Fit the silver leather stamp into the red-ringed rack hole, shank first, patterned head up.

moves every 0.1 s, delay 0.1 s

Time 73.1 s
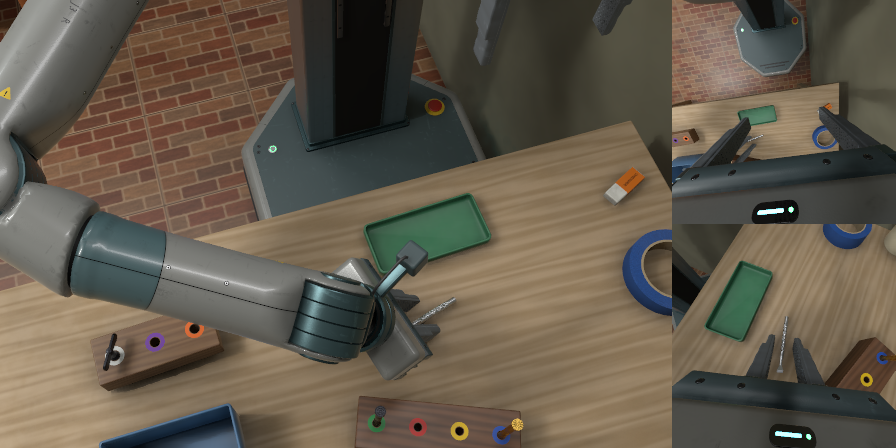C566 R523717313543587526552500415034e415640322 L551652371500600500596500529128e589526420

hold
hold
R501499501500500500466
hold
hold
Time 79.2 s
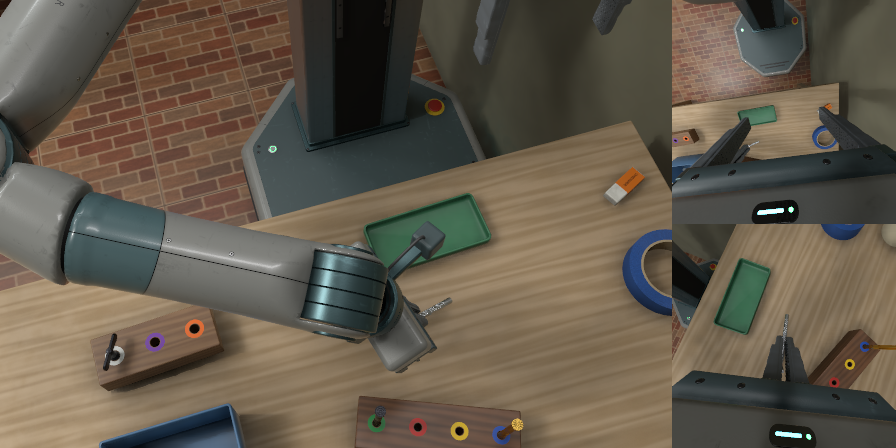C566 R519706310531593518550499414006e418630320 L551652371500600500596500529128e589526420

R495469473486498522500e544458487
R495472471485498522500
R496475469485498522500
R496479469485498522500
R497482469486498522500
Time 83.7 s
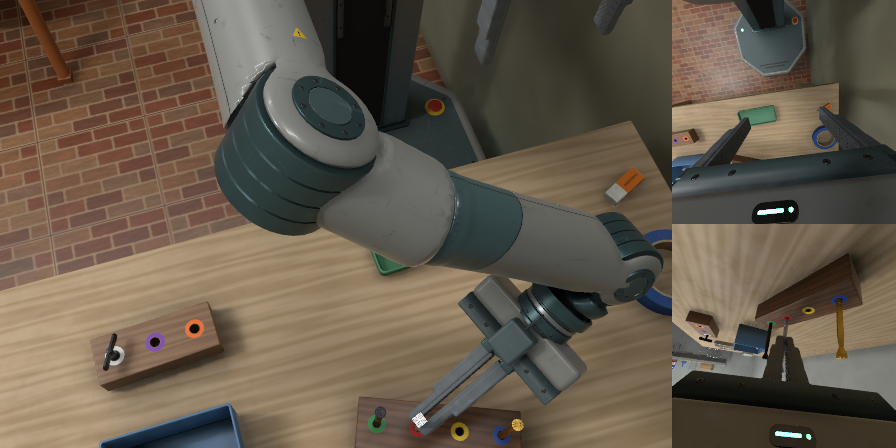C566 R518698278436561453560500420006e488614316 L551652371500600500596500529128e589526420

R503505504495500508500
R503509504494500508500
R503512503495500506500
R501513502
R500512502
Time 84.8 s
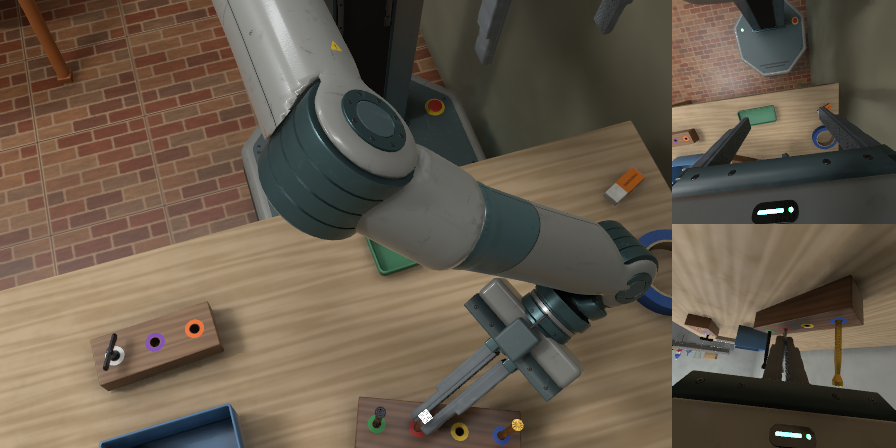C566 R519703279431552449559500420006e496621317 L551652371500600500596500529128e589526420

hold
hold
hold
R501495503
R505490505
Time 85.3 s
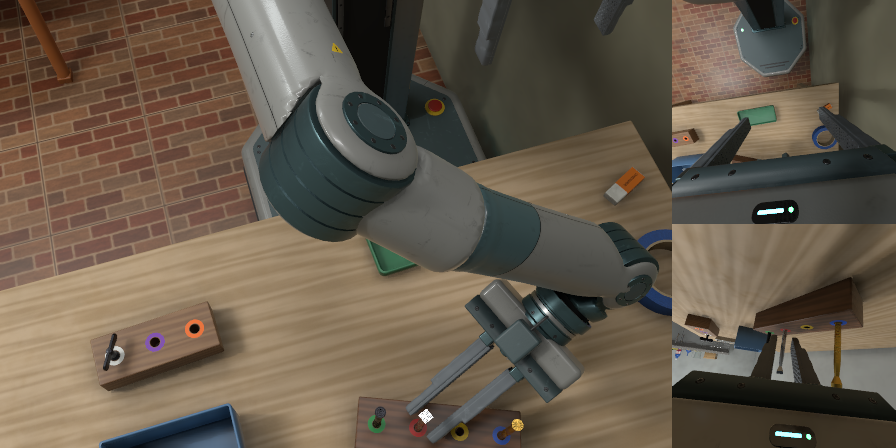C566 R520704279431552449559501420026e496621317 L551652371500600500596500529128e589526420

R511480509
R517467513e517472509
R521454517e520459513
R523445518e521452516
R521444518e521450519
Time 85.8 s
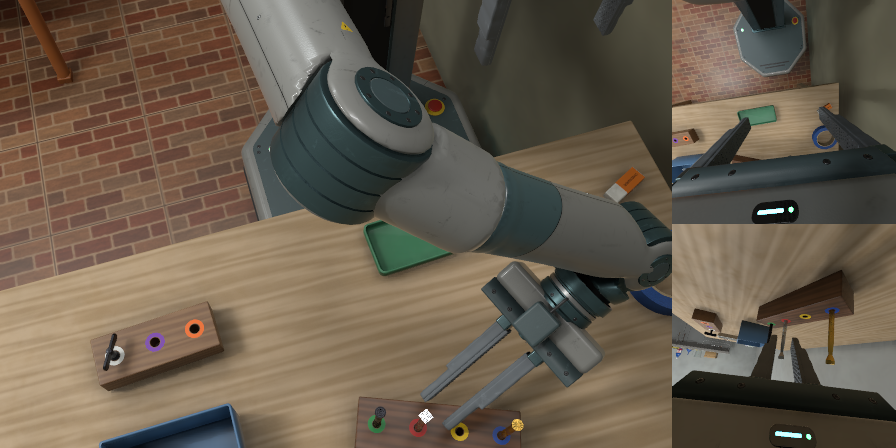C566 R524696282431552449560500420026e499613320 L551652371500600500596500529128e589526420

R518448516e518455519
R513460512
R508476507500500500500
hold
R500496501
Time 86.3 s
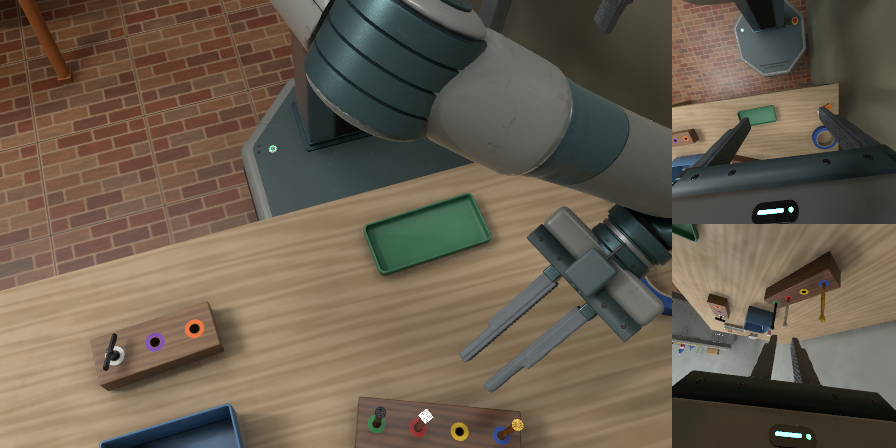C566 R531677288431552449560500420026e505597326 L552652371500600500596500529128e589526420

hold
hold
hold
hold
hold
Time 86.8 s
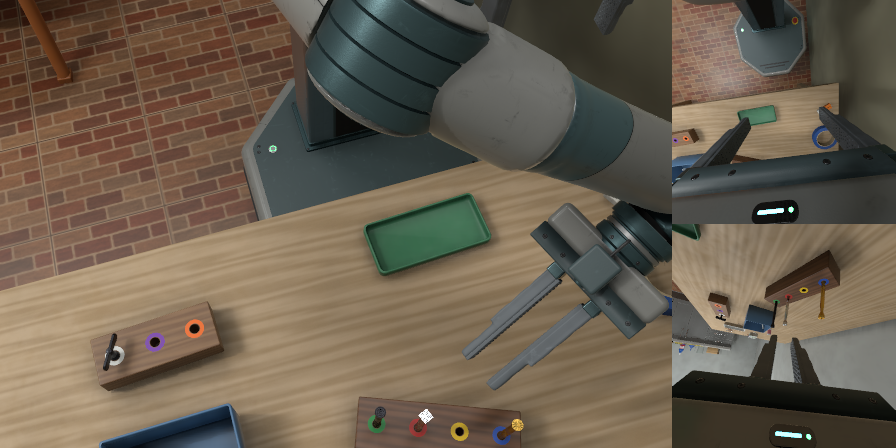C566 R532676288431552449560500420026e505596326 L551652371500600500596500529128e589526420

hold
hold
hold
hold
hold
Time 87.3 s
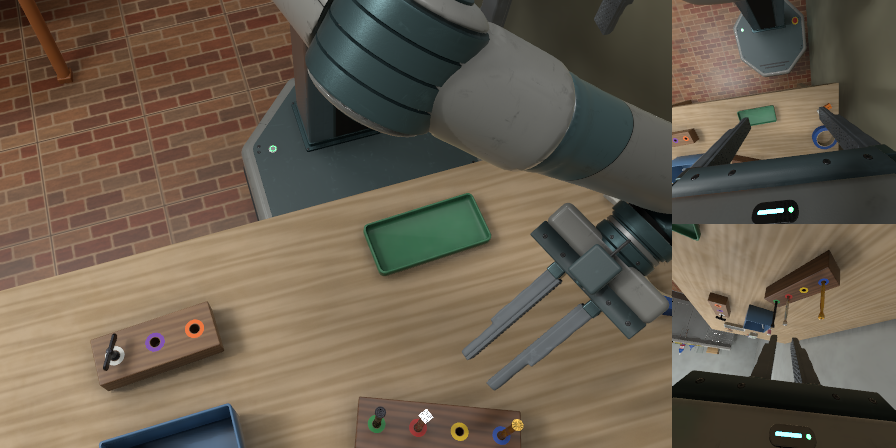C566 R532676288431552449560500420026e505596326 L552652371500600500596500529128e589526420

done
